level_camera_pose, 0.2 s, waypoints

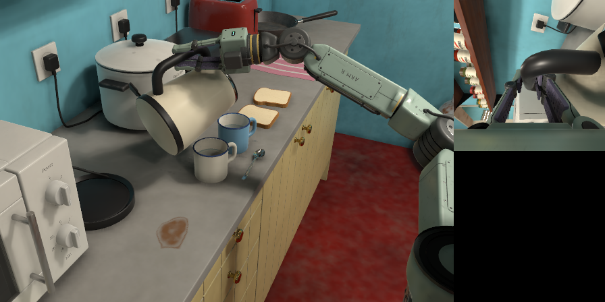R -92 386 980, -98 15 13, 17 97 16, 22. Camera 681, 1 54 84, 100 -2 0
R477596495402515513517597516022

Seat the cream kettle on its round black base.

R477596495402514513516597515000
